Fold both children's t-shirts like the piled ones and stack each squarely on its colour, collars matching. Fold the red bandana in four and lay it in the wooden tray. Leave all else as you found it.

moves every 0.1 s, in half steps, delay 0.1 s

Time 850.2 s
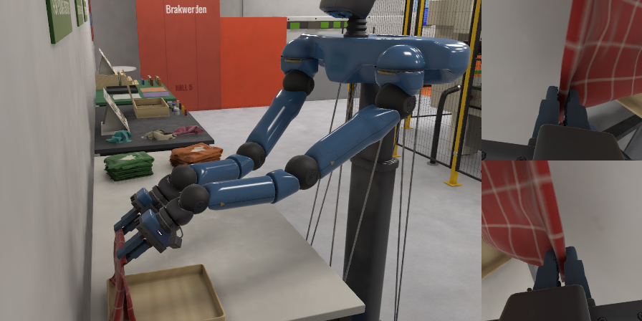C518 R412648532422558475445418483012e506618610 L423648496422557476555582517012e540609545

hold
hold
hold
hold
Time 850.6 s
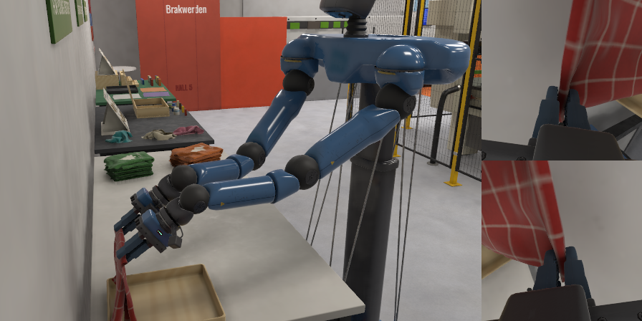C518 R412648532422558475445418483012e506618610 L423648496422557476555582517012e540609545

hold
hold
hold
hold
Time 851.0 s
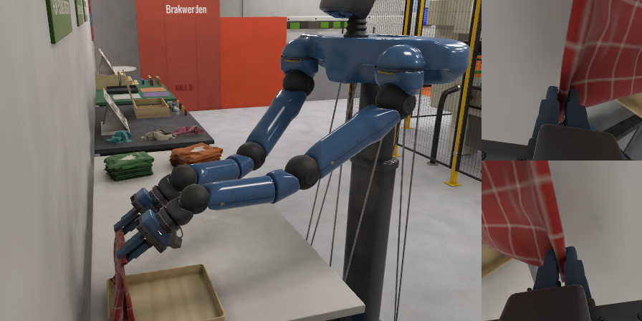C518 R412648532422558475445418483012e506618610 L423648496422557476555582517012e540609545

hold
hold
hold
hold
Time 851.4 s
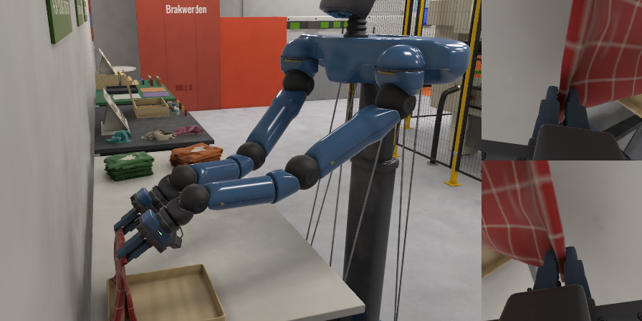C518 R412648532422558475445418483012e506618610 L423648496422557476555582517012e540609545

hold
hold
hold
R494502502501502502500 L496502500
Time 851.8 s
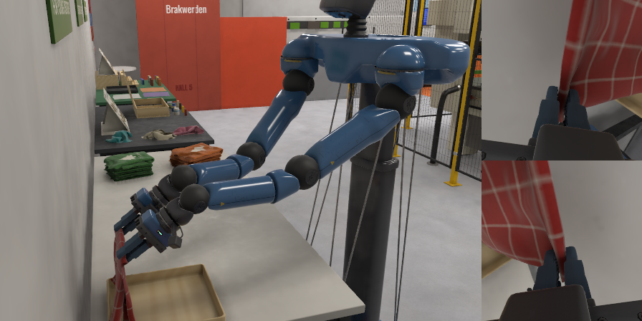C518 R412648532422558475445418483012e506618610 L423648496422557476555582517012e540609545

R490506502 L489506500
R487510501499500503500 L487510499499500503500
R489516500499500503500 L489516500
R501518502499500503500 L501518502
